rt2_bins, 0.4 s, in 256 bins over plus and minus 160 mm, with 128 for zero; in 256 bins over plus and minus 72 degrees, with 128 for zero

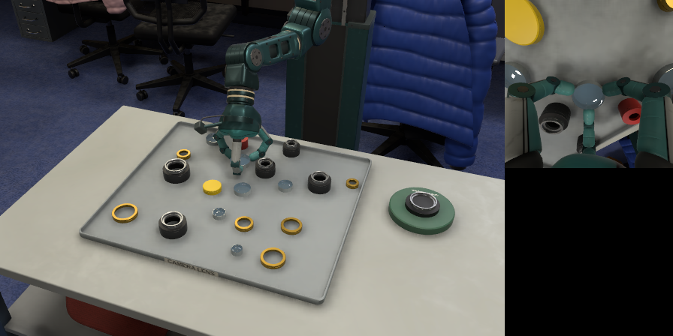R 424 -73 4, 0 0 -100, -98 -19 0, 43, tips 0 -32 138, 26 15 137, -23 13 136. Base. Camera 1368 308 755, -75 -28 -60, -34 94 -1

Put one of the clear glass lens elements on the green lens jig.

0 128 130 133 128 128 129 207 128 129 127 128 128 128 128 128 128 128 128 128
